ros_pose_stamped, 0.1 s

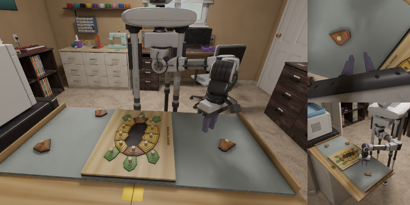R 724 94 87, 0 -1 -100, 42 -91 1, 29. Base. Camera 1147 -193 449, -86 14 -48, 16 99 1
pose: {position: {x: 0.7241, y: 0.0936, z: 0.0868}, orientation: {x: 0.976, y: 0.216, z: -0.003, w: 0.005}}
gripper: {position: 0.0286}
base: {forward: 0.0000, left: 0.0000, turn_left: 0.000}

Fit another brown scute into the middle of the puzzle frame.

pose: {position: {x: 0.7440, y: 0.1404, z: 0.0831}, orientation: {x: 0.974, y: 0.227, z: 0.001, w: 0.002}}
base: {forward: 0.0001, left: 0.0001, turn_left: 0.000}
